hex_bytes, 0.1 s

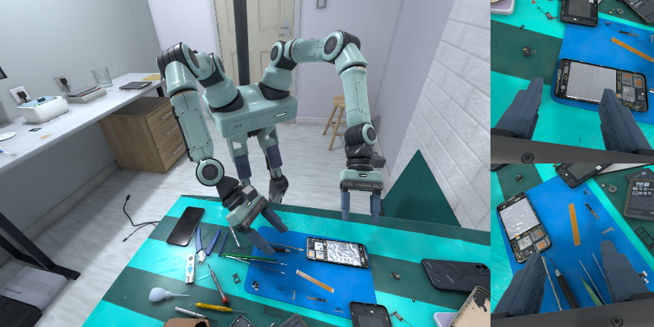R 31 473 337, 64 64 -41, -57 4 -82, 60. L 260 486 396, -17 65 -74, -98 -1 21, 60. Camera 570, -5 58 81, 100 9 0

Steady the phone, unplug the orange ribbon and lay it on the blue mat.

done
